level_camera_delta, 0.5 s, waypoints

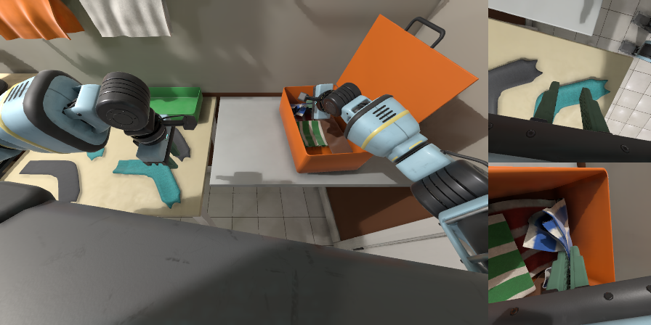R 265 426 558, -6 64 77, -6 -77 64, 4. L -198 382 258, 0 99 12, 2 12 -99, 30. Base. Head 9 57. Camera 1300, 0 84 54, 100 0 0

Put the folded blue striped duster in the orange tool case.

R501514486499500500496 L500500500 B500500500 E500500
